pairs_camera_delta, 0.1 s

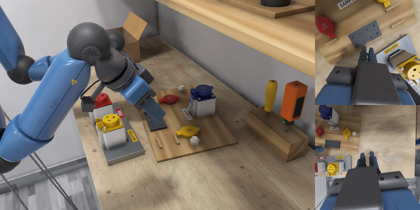R -4 15 644, 52 54 66, 50 44 -75, 15. L -64 -13 1002, 35 85 40, -38 52 -76, 8. Base. Camera 614, -7 -84 -54

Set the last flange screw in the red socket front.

R: position x=-1 y=+0 z=+0 rotation rx=+0.0 ry=+0.0 rz=+0.0 | L: position x=-50 y=-15 z=-12 rotation rx=-0.1 ry=+0.0 rz=+0.1 grip=-1 | base forward=+0 left=+0 turn_left=+0.0
